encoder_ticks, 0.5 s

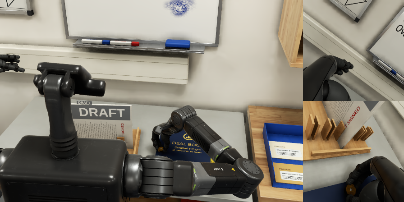R joints 49 54 -45 109 70 -67 0, 472 -210 928, 0 0 -100, 73 69 0, 15, tips 11 31 123, 25 61 125, 6 62 125, -10 43 56, -22 42 51. L joints 45 46 11 107 65 -77 74, 527 340 1252, 50 -81 -30, -85 -52 -1, 96, tips 15 12 123, 21 -106 124, 4 -106 125, -13 -107 122, -28 -104 102. Torso joints 303. Base. Camera -687 -277 1823, 86 8 -50, 9 -100 -1
2607,2665,1532,3293,2846,1281,2046,15,11,31,123,25,61,125,6,62,125,-10,43,56,-22,42,51,2564,2567,2173,3270,2793,1176,2895,96,15,12,123,21,-106,124,4,-106,125,-13,-107,122,-28,-104,102,303,0,0,2048

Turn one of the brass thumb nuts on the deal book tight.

2610,2664,1533,3281,2872,1280,2004,18,11,30,123,25,62,125,6,64,125,-10,42,56,-21,42,51,2564,2567,2173,3270,2793,1176,2895,96,15,12,123,21,-106,124,4,-106,125,-13,-107,122,-28,-104,102,303,0,0,2048
